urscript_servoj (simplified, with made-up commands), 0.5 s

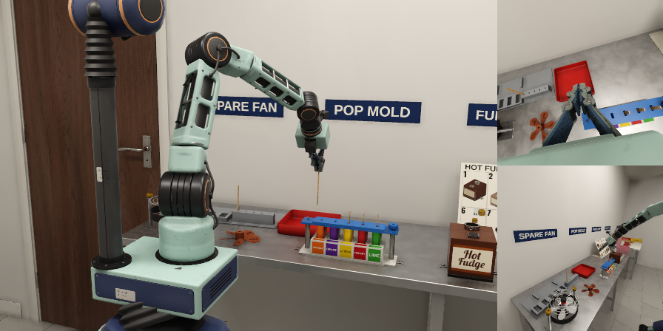R joints -14 23 -46 105 -115 -36 -72, 631 -179 276, 66 1 -75, 1 -100 0, 1. Torso joints 336. Base. Camera -976 -534 615, 92 34 -20, 35 -94 0
servoj([-0.2395, 0.4010, -0.8047, 1.8265, -2.0073, -0.6292, -1.2649])
rq_move(254)
set_torso([0.336])
set_base([0.000, 0.000, 0.0000])

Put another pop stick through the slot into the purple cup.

servoj([-0.0578, 0.3534, -0.8071, 1.9242, -1.9325, -0.7047, -1.5136])
rq_move(255)
set_base([0.000, 0.000, -0.0001])
